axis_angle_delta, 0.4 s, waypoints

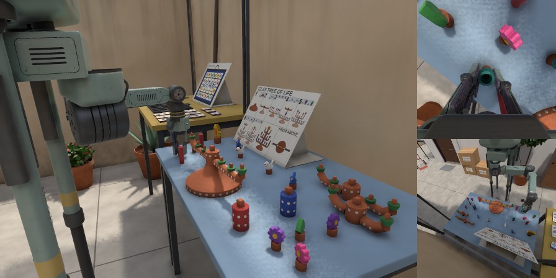R 507 439 32, 0 0 -100, 75 -66 0, 29. Base. Camera 266 -641 408, 31 90 -29, 94 -34 -5

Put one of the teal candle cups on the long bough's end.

position: 0.6 -3.7 11.5; rotation: -0.01 0.01 1.00 10.7; gripper: 1.9
base: 0.0 0.0 0.0
